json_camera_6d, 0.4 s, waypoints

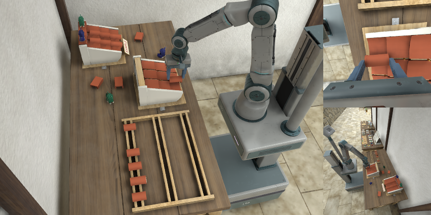R 67 -151 1468, -7 63 77, -98 9 -17, 62. Base. Camera 1169, 1 -62 -79
{"arm": {"position": [0.067, -0.151, 1.468], "rotation": [0.176, 0.770, -0.613, -0.982, 0.092, -0.167], "gripper": 0.062}, "base": [0.000, 0.000, 0.000]}

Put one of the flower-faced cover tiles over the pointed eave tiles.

{"arm": {"position": [0.071, -0.142, 1.481], "rotation": [0.176, 0.773, -0.609, -0.967, 0.021, -0.253], "gripper": 0.051}, "base": [0.000, 0.000, 0.000]}
